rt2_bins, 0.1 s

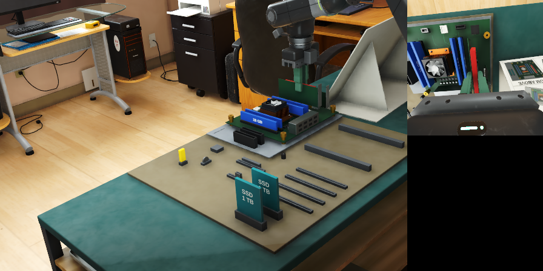R 684 -197 103, 0 0 -100, -1 -100 0, 12. Base. Camera -230 970 670, 69 -58 -43, -68 -73 -10

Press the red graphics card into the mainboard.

0 128 127 125 128 128 128 255 128 128 128
